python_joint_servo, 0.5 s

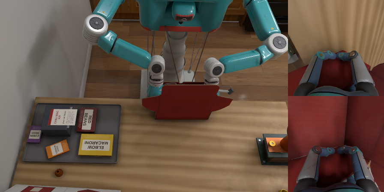R joints 86 41 -92 100 -123 65 -48, 541 -119 847, 49 1 -87, 64 -69 35, 13, tips 0 -13 119, 13 0 120, 0 13 119, -13 0 119. L joints 67 36 -68 99 -136 82 115, 542 119 841, 49 2 -87, 67 62 39, 16, tips 0 10 120, 9 0 119, 0 -19 119, -14 0 121. Torso joints 404. Base. Camera 1109 -151 1899, -51 -2 -86, -3 100 0
right.servo_j([1.500, 0.712, -1.608, 1.741, -2.155, 1.134, -0.843])
right.gripper.move(0.013)
right.move_thumb(0.000, -0.013, 0.119)
right.move_index(0.013, 0.000, 0.120)
right.move_middle(0.000, 0.013, 0.119)
right.move_ring(-0.013, 0.000, 0.119)
left.servo_j([1.175, 0.629, -1.193, 1.719, -2.369, 1.430, 2.001])
left.gripper.move(0.016)
left.move_thumb(0.000, 0.010, 0.120)
left.move_index(0.009, 0.000, 0.119)
left.move_middle(0.000, -0.019, 0.119)
left.move_ring(-0.014, 0.000, 0.121)
torso.move(0.404)
base.move(0.000, 0.000, 0.000)

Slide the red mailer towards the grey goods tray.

right.servo_j([1.484, 0.712, -1.620, 1.747, -2.201, 1.136, -0.807])
right.gripper.move(0.000)
right.move_thumb(0.000, -0.007, 0.116)
right.move_index(-0.001, 0.000, 0.112)
right.move_middle(0.000, 0.001, 0.112)
right.move_ring(0.000, 0.000, 0.113)
left.servo_j([1.167, 0.614, -1.205, 1.714, -2.384, 1.410, 2.000])
left.gripper.move(0.001)
left.move_thumb(0.000, 0.001, 0.114)
left.move_index(-0.004, 0.000, 0.111)
left.move_middle(0.000, -0.012, 0.115)
left.move_ring(0.006, 0.000, 0.109)
base.move(0.004, 0.000, 0.000)
